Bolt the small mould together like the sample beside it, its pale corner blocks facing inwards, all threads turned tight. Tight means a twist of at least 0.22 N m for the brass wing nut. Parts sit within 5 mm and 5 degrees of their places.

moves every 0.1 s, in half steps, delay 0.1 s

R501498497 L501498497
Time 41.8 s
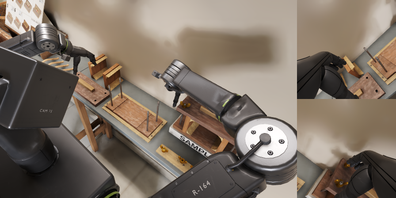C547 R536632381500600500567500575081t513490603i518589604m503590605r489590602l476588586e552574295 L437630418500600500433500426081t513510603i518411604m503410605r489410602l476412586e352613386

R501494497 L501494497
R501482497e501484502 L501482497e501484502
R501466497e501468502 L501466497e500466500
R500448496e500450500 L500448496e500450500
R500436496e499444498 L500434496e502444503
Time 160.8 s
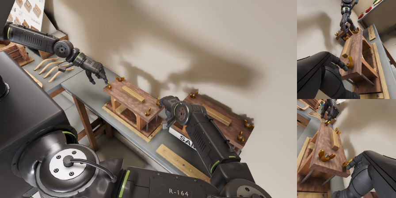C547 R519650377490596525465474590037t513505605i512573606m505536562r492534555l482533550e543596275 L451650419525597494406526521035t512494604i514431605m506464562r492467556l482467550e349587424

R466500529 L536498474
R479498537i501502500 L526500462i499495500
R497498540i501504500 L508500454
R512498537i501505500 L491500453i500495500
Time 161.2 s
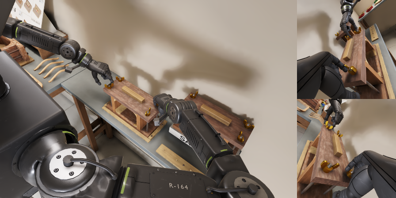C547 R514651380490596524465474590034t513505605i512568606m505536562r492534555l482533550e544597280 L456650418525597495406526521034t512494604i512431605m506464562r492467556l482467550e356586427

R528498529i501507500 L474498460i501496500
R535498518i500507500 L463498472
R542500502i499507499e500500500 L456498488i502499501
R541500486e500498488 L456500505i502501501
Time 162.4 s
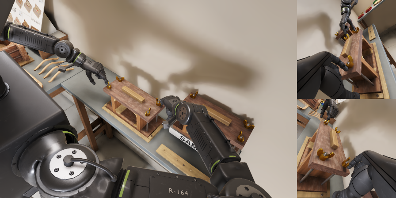C547 R520651378490596525465474590038t513505605i510576605m505536562r492534555l482533550e543596276 L451651419525597494406526521034t512494604i514431605m506464562r492467556l482467550e350587424

R462500522i502497500 L535500473
R471500533i502499500 L522500460i499495500
R487498539i502502500 L504500455i499494500
R502498539i502504500e503498546 L489500453i500494500
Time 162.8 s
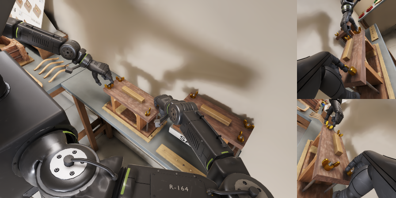C547 R514651380490596524465474590034t513505605i512568605m505536562r492534555l482533550e544597279 L457651417525597495406526521034t512494604i512431606m506464562r492467556l482467550e356586428

R518498536i501506500 L472500461i501495499
R532498527i500507500 L461500473
R541498512i499507500 L455498493i502500500
R543500496i499506499 L456500509i502502501
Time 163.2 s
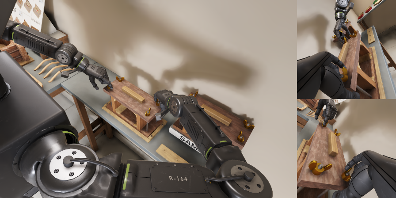C547 R515651386490596524464474590035t513505605i514569606m505536562r492534555l482533550e544597285 L455651411525597495406526520038t512494604i511424605m506464562r492467556l482467550e352587426

R538500478 L466498524i501504501
R530500466i498501500 L478500536i500506501
R515500457i498498500 L494500542i500507500
R498500456i498496500 L511500543i500507500
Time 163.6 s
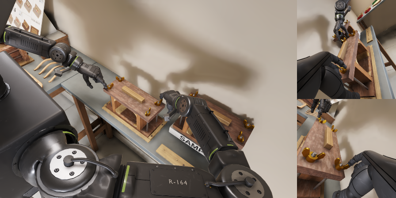C547 R522651385490596525464474590039t513505605i514578605m505536562r492534555l482533550e544597282 L448651414525597495406526521039t512494604i513422605m506464562r492467556l482467550e346588421

R481500460i499494500 L526500533i499506500
R469500467i500494501 L538500523
R459500481i501493501 L544500502i498501500
R455498496 L543498486i498498500
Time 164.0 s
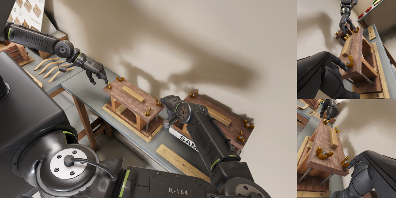C547 R521651378490596525465474590039t513505605i511577604m505536562r492534555l482533550e543597276 L451651420525597494406526521034t512494604i514431605m506464562r492467556l482467550e350587424

R458498513i502495501e504492528 L533498469
R465498527e504498540 L521500458i499495500
R479500537i502501500e505498544 L501500454i500494500
R494500542i501504500e503504546 L485500455i500494500
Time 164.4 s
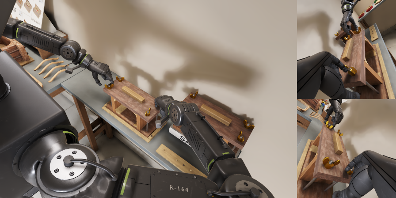C547 R514651379490596524465474590034t513505605i512568606m505536562r492534555l482533550e544596278 L457651416525597495406526521034t512494604i511431605m506464562r492467556l482467550e356586428

R511500538i501505500 L469500463i501495500
R525498531i500507500 L459500477
R535498518i499507499 L455500493i502500500
R543498503i499507499 L457498511i502503500
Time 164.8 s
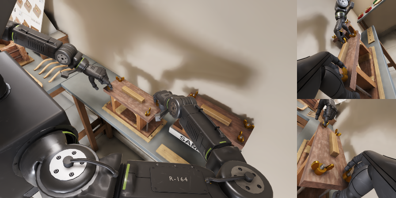C547 R514651385490596524465474590034t513505605i514568606m505536562r492534555l482533550e544596285 L454651411525597495406526520038t512494604i511423605m506464562r492467556l482467550e352587425

R542500487i498505499 L467498526i502505500
R536500474 L479500537i501506500
R523500462i498500500 L498500542
R507500455i498497500 L514500541i499506501
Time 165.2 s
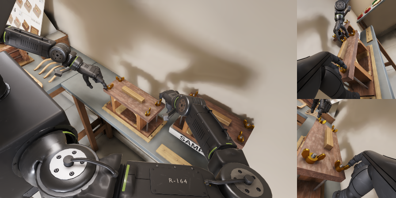C547 R522651386490596525464474590039t513505605i513578605m505536562r492534555l482533550e544597283 L447651414525597495406526521038t512494604i514424605m506464562r492467556l482467550e346588421

R488500460i499496501 L530500528
R476498470i500494501 L536496515
R476494482i501493501 L530478502500498504500i498500500
R485486488497498499500 L518460495501496509500t501498500i499502499
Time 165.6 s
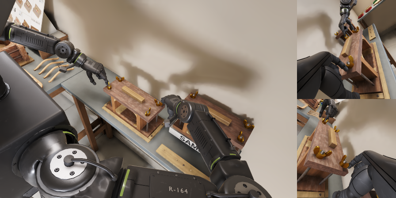C547 R522651379490596525465474590039t513505605i510577605m505536562r492534555l482533550e543597277 L451651419525597494406526521034t512494604i514431606m506464562r492467556l482467550e350587424

R492480495i502495501 L511458491502480518500t500493500i499506499
R496476498496498498500 L512466485504460524500t500488500i499507500
R496476498i502497500e500494504 L514478484503442527500t500488500i500505500e534498519
R495476503493490497500t500505500i502495500e504486517 L521482484499422532500t500490500i500505500e559502533
